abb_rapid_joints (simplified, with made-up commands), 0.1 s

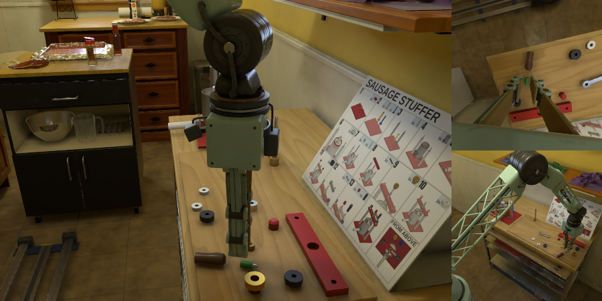R joints 26 44 96 0 40 -5, 773 -361 941, 1 -1 -100, 35 94 -1, 22. Torso joints 147. Base. Camera 656 -946 1378, 14 90 -41, 99 -16 -1
MoveAbsJ [25.8,44.2,95.6,-0.4,39.6,-5.2], v10, fine, tool0;
g_MoveTo 21.8;
Set_torso [147.1];
Set_base [0.0,0.0,0.0];

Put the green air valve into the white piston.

MoveAbsJ [25.9,44.2,96.1,-0.1,39.5,-5.5], v50, fine, tool0;
g_MoveTo 26.9;
